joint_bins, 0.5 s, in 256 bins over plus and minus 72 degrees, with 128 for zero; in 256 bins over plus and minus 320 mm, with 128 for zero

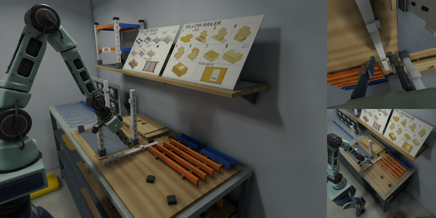R joints -20 22 -12 139 4 -10 6, 478 46 94, 50 -1 -87, 1 100 0, 42. Torso joints 408. Base. Camera 70 -777 568, 59 75 -30, 79 -62 1

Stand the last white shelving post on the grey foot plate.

133 142 133 127 126 114 131 77 128 128 128 128
